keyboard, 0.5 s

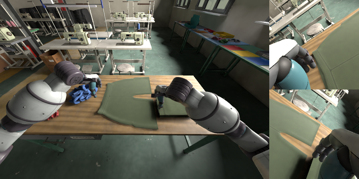R 161 487 377, 0 100 0, 1 0 100, 76, tips 22 10 153, 30 106 155, 6 106 154. L -264 450 443, 0 100 0, 0 0 -100, 76, tips 22 -10 153, 30 -106 155, 6 -105 154. Base. Head 0 45. Camera 1472, 0 71 71, 100 0 0

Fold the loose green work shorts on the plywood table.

R> a13 f39 s32 x27 thumb 0 8 0 index 0 -11 0 middle 0 -11 0 L> a4 f55 s12 x27 thumb 0 -8 0 index 0 11 0 middle 0 11 0
